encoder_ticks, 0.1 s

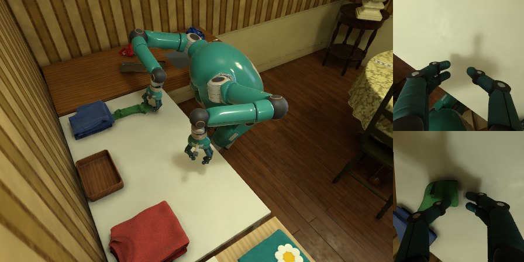R joints 138 32 -89 111 93 -93 -30, 418 17 44, 26 -25 -93, -69 63 -36, 27, tips 0 -23 145, 12 21 146, -12 21 146. L joints 116 142 -82 125 -70 90 -22, 285 500 102, 0 -1 -100, 85 -52 1, 30, tips 0 24 146, 12 -23 146, -12 -23 147. Torso joints 315. Base. Camera 493 1160 958, -20 -68 -71, -96 29 -1
3620,2407,1032,3309,3107,994,1706,27,0,-23,145,12,21,146,-12,21,146,3373,3664,1112,3466,1248,3069,1798,30,0,24,146,12,-23,146,-12,-23,147,315,0,0,2048

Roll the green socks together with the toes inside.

3616,2438,1052,3307,3128,998,1674,67,0,-45,145,12,43,146,-12,43,146,3373,3664,1113,3466,1248,3069,1798,30,0,24,145,12,-23,146,-12,-23,147,315,0,0,2048
